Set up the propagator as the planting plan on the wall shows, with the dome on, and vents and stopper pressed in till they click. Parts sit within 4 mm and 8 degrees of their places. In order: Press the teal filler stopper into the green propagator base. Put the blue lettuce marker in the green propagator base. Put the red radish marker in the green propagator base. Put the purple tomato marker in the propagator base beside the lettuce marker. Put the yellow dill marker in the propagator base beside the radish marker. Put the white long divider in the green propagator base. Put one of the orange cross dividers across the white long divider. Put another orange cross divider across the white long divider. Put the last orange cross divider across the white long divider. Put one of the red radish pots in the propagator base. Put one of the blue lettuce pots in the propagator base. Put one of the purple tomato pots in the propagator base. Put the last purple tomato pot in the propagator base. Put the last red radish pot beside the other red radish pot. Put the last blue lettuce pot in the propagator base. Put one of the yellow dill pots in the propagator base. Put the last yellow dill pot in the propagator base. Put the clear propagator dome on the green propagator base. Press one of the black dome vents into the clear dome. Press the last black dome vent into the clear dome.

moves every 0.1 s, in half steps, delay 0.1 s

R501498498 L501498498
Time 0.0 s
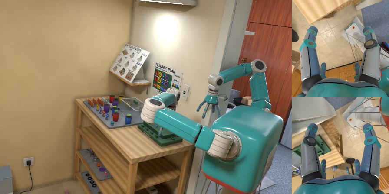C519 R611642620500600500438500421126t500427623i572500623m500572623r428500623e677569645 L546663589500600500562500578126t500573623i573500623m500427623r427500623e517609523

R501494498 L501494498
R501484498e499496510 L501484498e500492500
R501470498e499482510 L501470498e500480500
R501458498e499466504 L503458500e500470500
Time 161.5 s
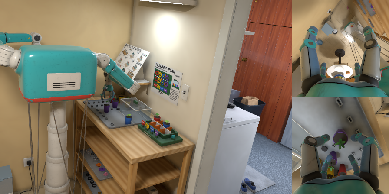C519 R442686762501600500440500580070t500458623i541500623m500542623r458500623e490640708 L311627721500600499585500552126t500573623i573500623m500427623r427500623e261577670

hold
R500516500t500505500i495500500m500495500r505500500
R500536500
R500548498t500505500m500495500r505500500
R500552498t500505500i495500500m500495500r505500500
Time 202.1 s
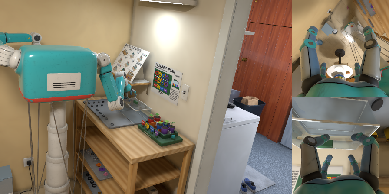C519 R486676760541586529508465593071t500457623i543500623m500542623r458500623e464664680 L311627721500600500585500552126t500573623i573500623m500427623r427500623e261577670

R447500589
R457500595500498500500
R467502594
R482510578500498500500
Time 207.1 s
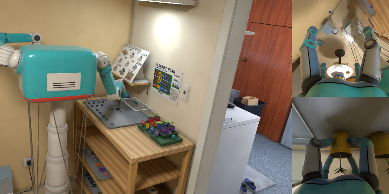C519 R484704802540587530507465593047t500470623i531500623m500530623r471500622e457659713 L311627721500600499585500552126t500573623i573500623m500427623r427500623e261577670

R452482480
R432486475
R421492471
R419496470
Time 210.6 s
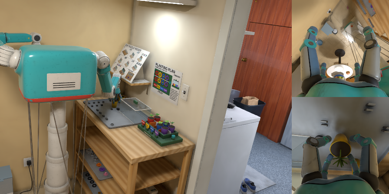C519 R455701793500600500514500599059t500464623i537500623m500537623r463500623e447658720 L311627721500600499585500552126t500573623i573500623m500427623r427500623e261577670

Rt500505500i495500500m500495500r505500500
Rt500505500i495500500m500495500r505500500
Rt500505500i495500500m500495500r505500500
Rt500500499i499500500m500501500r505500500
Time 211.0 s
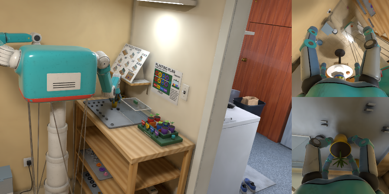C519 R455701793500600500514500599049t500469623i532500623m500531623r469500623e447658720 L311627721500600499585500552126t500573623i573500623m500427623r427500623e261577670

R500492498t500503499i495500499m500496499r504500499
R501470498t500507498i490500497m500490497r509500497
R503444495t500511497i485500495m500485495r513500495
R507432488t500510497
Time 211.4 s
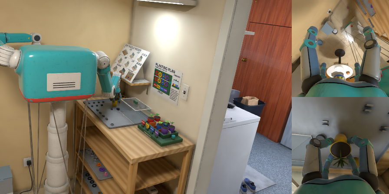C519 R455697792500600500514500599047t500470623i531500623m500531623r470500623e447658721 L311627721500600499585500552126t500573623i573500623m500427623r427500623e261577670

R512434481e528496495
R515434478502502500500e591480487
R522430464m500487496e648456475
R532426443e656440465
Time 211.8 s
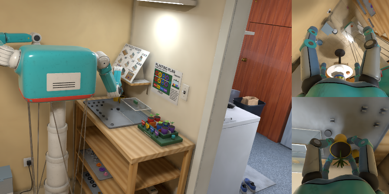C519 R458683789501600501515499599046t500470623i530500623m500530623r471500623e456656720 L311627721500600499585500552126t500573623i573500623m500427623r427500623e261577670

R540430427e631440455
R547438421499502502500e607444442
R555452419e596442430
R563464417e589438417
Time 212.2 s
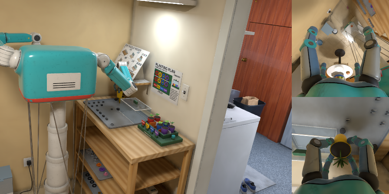C519 R467669773501600501516499599046t500470623i530500623m500530623r471500623e485644710 L311627721500600499585500552126t500573623i573500623m500427623r427500623e261577670

R568474414e583432406
R568482414498502500500e573424400
R568488416e558422400
R571492419500502500500e537440397
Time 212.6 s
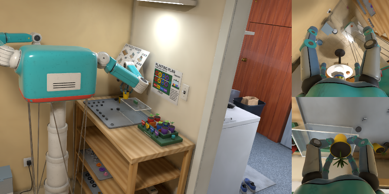C519 R481665755500600500516500599046t500470623i530500623m500530623r471500623e503629690 L311627721500600499585500552126t500573623i573500623m500427623r427500623e261577670

R574494421500502500500
R574496421
R576496422498502500500e491494410
R579494424e485498417
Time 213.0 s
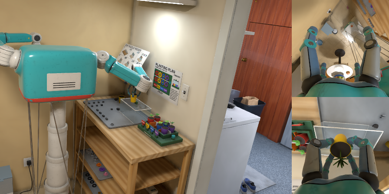C519 R495664740500600500517500599046t500470623i530500623m500530623r471500623e508620668 L311627721500600499585500552126t500573623i573500623m500427623r427500623e261577670

R579494426e486486423
R582494429500502498500e488476431
R584494431e482490443
R585494433500502500500e477510456
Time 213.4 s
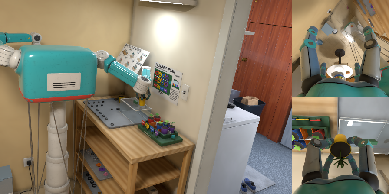C519 R514663722500600500519500598046t500470623i530500623m500530623r471500623e505617651 L311627721500600499585500552126t500573623i573500623m500427623r427500623e261577670

R586498437e484504467
R589502440e489500478
R590508446498502499500e492510494
R591516450e497512505
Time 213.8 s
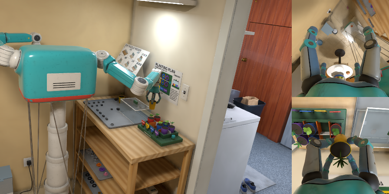C519 R531663710500600501519500598046t500470623i530500623m500530623r471500623e501618643 L311627721500600499585500552126t500573623i573500623m500427623r427500623e261577670

R583536458e502508510
R571556469
R547562481e497526521
R522554491e489540521
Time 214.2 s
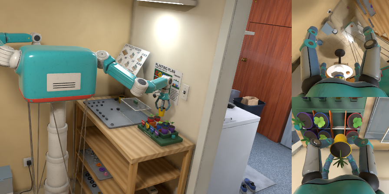C519 R551673700500600500520500598046t500470623i530500623m500530623r471500623e501620646 L311627721500600500585500552126t500573623i573500623m500427623r427500623e261577670

R506534499e489530513
hold
hold
R500498498m501487496
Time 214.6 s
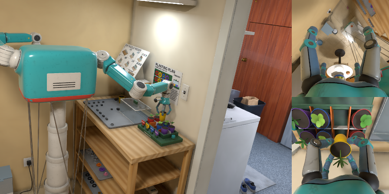C519 R552680700500600500520500598046t500470623i530500623m500530623r471500623e500625649 L311627721500600499585500552126t500573623i573500623m500427623r427500623e261577670

R500500498m501487496
R500516498500500502500m501487496
R501536498i486500495m501487496
R501550498m501487496
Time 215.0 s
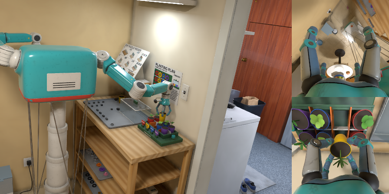C519 R552682700500600500520500598046t500470623i530500623m500530623r471500623e499626649 L311627721500600499585500552126t500573623i573500623m500427623r427500623e261577670

R500556500m501487496
R498552500m502487496
R498544500m502487496
R500526500m502487496
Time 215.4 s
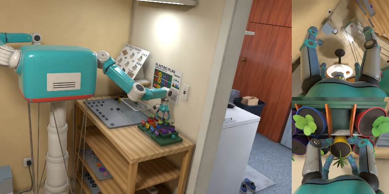C519 R552694700500600500520500598046t500470623i530500623m500530623r471500623e498631652 L311627721500600499585500552126t500573623i573500623m500427623r427500623e261577670

Rm502487496
Rm502488497
Rm502488497
R500506498500500502500t500508497i488500496m501489497r510500497
Rt500503499i495500499m501495499r504500499
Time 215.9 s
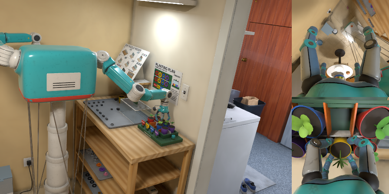C519 R552696700500600500520500598046t500471623i530500623m500530622r471500622e497632652 L311627721500600500585500552126t500573623i573500623m500427623r427500623e261577670

R500508500t500499500i501500500m500501500r499500500
Rt500498500i502500500m500502500r498500500
Rt500497500i503500500m500503500r497500500
R502496500t500496500i504500500m500504500r496500500
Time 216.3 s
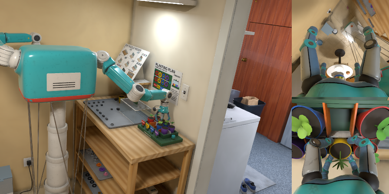C519 R552697700499600500520500598049t500469623i531500623m500531623r469500623e497632653 L311627721500600499585500552126t500573623i573500623m500427623r427500623e261577670

R500492498t500490500i511500500m500512500r490500500
R500472500t500489500m500512500
R500446502m500509500
R498420511497494497500t500497500m500503500
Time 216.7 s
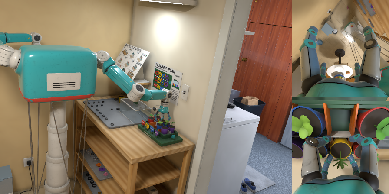C519 R552695700499600500520500598065t500460623i539500623m500539622r462500623e498631652 L311627721500600499585500552126t500573623i573500623m500427623r427500623e261577670

R489404523493484496500m500500501r498500501
R471410544488476493500
R454430564488474491500
R435456573487472489500
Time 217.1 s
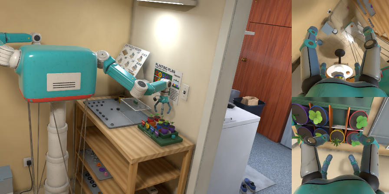C519 R550678703502600497512503599072t500457623i542500623m500542623r458500623e501623650 L311627721500600500585500552126t500573623i573500623m500427623r427500623e261577670

R421474572489470488500i500500501e509504529
R411486568489470486500
R408494565489472486500
R406500563490472486500
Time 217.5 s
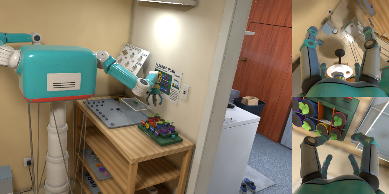C519 R533670720515598488489514598071t500457623i543500623m500542623r458500623e504623656 L311627721500600499585500552126t500573623i573500623m500427623r427500623e261577670

R406502563492472485500e511502555
R406504561492472485500e518484568
R406506561492470485500e524464585
R408510563494470485500e524450601
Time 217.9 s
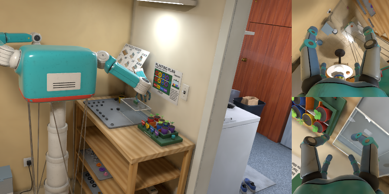C519 R512670734530594486470523593071t500457623i542500623m500542623r458500623e507622669 L311627721500600500585500552126t500573623i573500623m500427623r427500623e261577670

R408512565494470485500e514444622
R409512567495470487500e499442636
R411512568497470486500e480450640
R419512573498472490500e465482621
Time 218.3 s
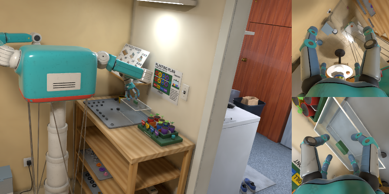C519 R495673746543590489456531584071t500457623i542500623m500542623r458500623e510611695 L311627721500600500585500552126t500573623i573500623m500427623r427500623e261577670

R426512577499472496500
R431514580500470500500
R434514585500470502500
R440516592500470502500
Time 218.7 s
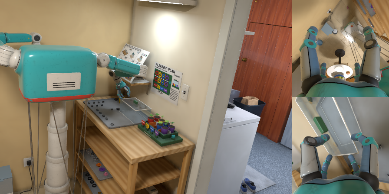C519 R476676765551586500440536571071t500457623i542500623m500542623r458500623e501612717 L311627721500600500585500552126t500573623i573500623m500427623r427500623e261577670

R446516595500470502500
R451516596500470502500
R455518597500470502500
R459520598500472500500
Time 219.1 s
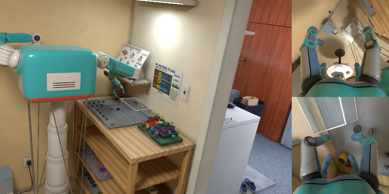C519 R464680786549587510425536556071t500457623i542500623m500542623r458500623e488620730 L311627721500600500585500552126t500573623i573500623m500427623r427500623e261577670

R463524597502476500500
R470528581502486500500
R479530560
R491520531502498501500
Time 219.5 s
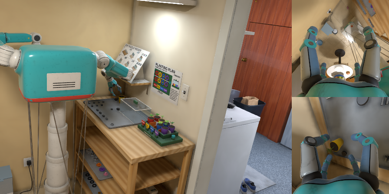C519 R456685807547587518417536543071t500457623i542500623m500542623r458500623e474625740 L311627721500600500585500552126t500573623i573500623m500427623r427500623e261577670

R498506509
hold
R501498498500500500500
hold
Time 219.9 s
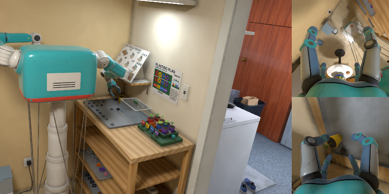C519 R455688812546587519417535543071t500457623i542500623m500542623r458500623e469626742 L311627721500600499585500552126t500573623i573500623m500427623r427500623e261577670

hold
B505500500
B512500500
B514500500
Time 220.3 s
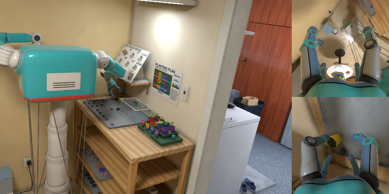C519 R455688812546587519417535543071t500457623i542500623m500542623r458500623e469627743 L311627721500600499585500552126t500573623i573500623m500427623r427500623e260577671

B509500500
R501496498
hold
hold
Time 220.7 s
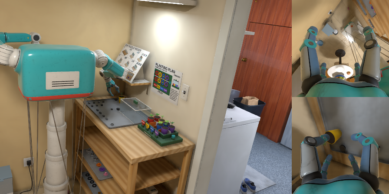C519 R452689816546587518417536543071t500457623i542500623m500542623r458500623e467626746 L308627726500600499585500552126t500573623i573500623m500427623r427500623e259577674

hold
hold
hold
hold
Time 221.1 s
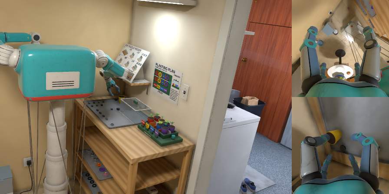C519 R452688816546587519417535543071t500457623i542500623m500542623r458500623e467626746 L308627726500600499585500552126t500573623i573500623m500427623r427500623e258577674

R508488500
R514484507
R524498515
R533516519
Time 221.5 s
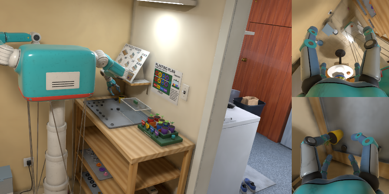C519 R454687816546587519417535543071t500457623i542500623m500542623r458500623e467626746 L309627725500600499585500552126t500573623i573500623m500427623r427500623e258577674

R533518517
R528512514
R516504508
hold
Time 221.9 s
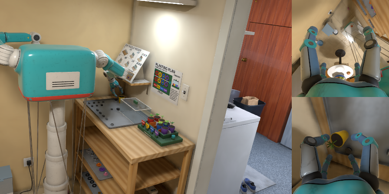C519 R461690820546587519417535543071t500457623i542500623m500542623r458500623e466626747 L309627725500600499585500552126t500573623i573500623m500427623r427500623e258577674

hold
hold
R511512502t500504501i496500500m500496500r504500500
R520530508t500505501i495500500m500495500r505500500
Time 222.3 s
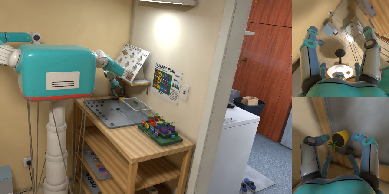C519 R461691821546587519417535543071t500457623i542500623m500542623r458500623e466626747 L309627725500600499585500552126t500573623i573500623m500427623r427500623e258577674

R525540509t500505500i495500500m500495500r505500500
R525542509t500505500i495500500m500495500r505500500
R522536507t500506500i494500500m500495500r506500500
R516528507t500505500i494500500m500494500r506500500
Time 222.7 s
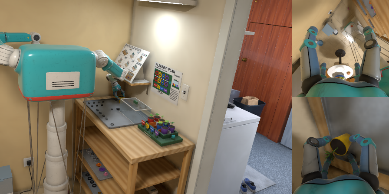C519 R467700823546587519417535543059t500464623i537500624m500536623r464500624e462629747 L309627725500600499585500552126t500573623i573500623m500427623r427500623e258577674

R509514502t500506500i494500500m500494500r506500500
Rt500501500i494500500m500494500r501500500
Ri494500500m500499500
Rt500504499i496500499m500496499r505500499
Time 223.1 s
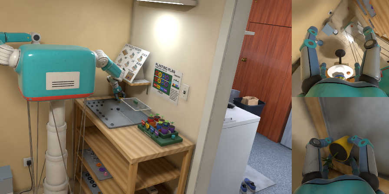C519 R468703824546587519417535543051t500467624i531500624m500532624r467500624e460630748 L309627725500600499585500552126t500573623i573500623m500427623r427500623e258577674

R501496496t500509498i492500497m500491497r512500497
R493490481t500512497i486500495m500485495r516500495
R486484460i485500495m500484495r515500495
R480484441i485500495m500485495
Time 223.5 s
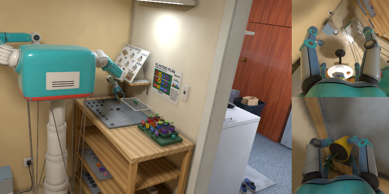C519 R467702821546587519417535543048t500470623i530500623m500531623r469500623e462630747 L309627726500600499585500552126t500573623i573500623m500427623r427500623e258577674

R475492430
R470496427
R470496427
R473496428
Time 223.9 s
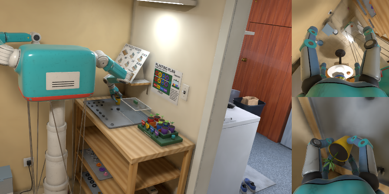C519 R461701806547586519417535543047t500470623i530500623m500531623r470500623e473630740 L309627725500600499585500552126t500573623i573500623m500427623r427500623e258577674

R473498430
R479506445
R485510462
R493508479i485501495m501486496r513501496
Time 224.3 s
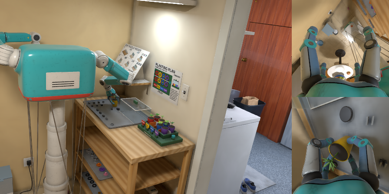C519 R456702794547586519417536543047t500470623i530500623m500531623r470500623e478631734 L309627725500600499585500552126t500573623i573500623m500427623r427500623e258577674

R498502492500500502500i485501495m501486496r513501496
Ri485501495m502486496r513501496
Ri485501495m502485495r513501496
Rt500507497i489501496m501489496r510501497
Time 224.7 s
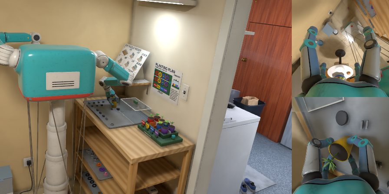C519 R455703792546587519417535543047t500470623i530500623m500531623r470500623e479632733 L309627725500600499585500552126t500573623i573500623m500427623r427500623e258577674

R500498500t500502499i496500499m500496499r503500499
Rt500499500i501500500m500501500r499500500
Rt500498500i502500500m500502500r498500500
Rt500497500i503500500m500503500r497500500
Rt500496500i504500500m500504500r496500500
